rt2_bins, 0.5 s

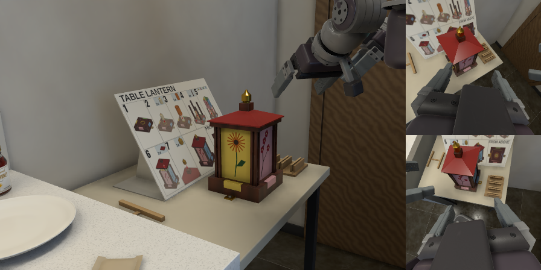R 345 -127 295, 53 40 -75, 59 -80 0, 94. L 355 53 284, 71 -31 -63, -41 -91 0, 94. Base. Camera -95 681 387, 75 -60 -26, -63 -78 -3

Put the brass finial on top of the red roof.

1 128 128 128 128 128 128 0 128 128 128 128 128 128 0 128 128 128
